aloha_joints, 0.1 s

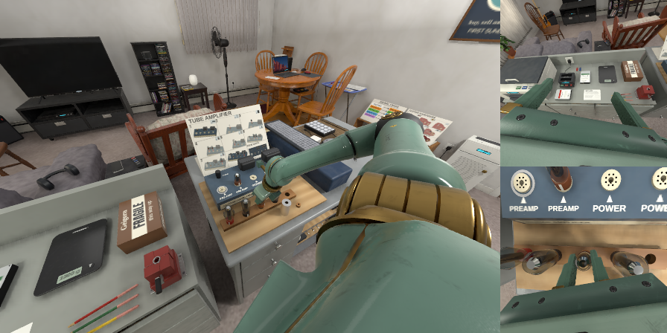R joints -7 89 -20 124 64 -59 73, 369 -421 77, 33 -4 -94, -13 -99 0, 26. L joints 14 82 57 121 -120 115 -42, 373 425 559, 82 -18 -55, -40 -86 -32, 110. Torso joints 321. Base. Head -50 40. Camera 127 -65 607, 49 -59 -64, -77 -64 0
[0.236, 1.440, 1.000, 2.105, -2.086, 2.009, -0.738, 1.00, -0.127, 1.545, -0.349, 2.170, 1.124, -1.028, 1.281, 0.23, 0.321, 0.000, 0.000, 0.000, -0.873, 0.698]

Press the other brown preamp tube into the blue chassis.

[0.236, 1.439, 1.000, 2.104, -2.086, 2.009, -0.738, 1.00, -0.087, 1.603, -0.308, 2.216, 1.234, -1.103, 1.375, 0.01, 0.321, 0.000, 0.000, 0.000, -0.872, 0.698]
